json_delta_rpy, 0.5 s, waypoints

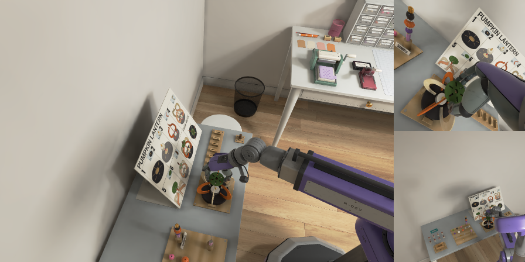R 565 -326 136, -1 1 -100, 96 -29 -1, 53, tips 15 13 122, 24 81 123, 6 80 123, -8 31 74, -18 32 67. Base. Camera 683 185 1070, -5 -62 -78, -100 7 1

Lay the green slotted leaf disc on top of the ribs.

{"arm": {"position": {"x": 0.0, "y": 0.3, "z": -6.1}, "grip": 0.42, "thumb": {"thumb_x": -0.4, "thumb_y": 2.4, "thumb_z": -0.7}, "index": {"index_x": -0.4, "index_y": -1.8, "index_z": 0.0}, "middle": {"middle_x": 0.1, "middle_y": -1.6, "middle_z": 0.0}, "ring": {"ring_x": -0.3, "ring_y": -0.3, "ring_z": 0.1}, "little": {"little_x": 0.7, "little_y": 0.2, "little_z": 0.3}}, "base": {"forward": 0.4, "left": 0.5, "turn_left": 0.0}}
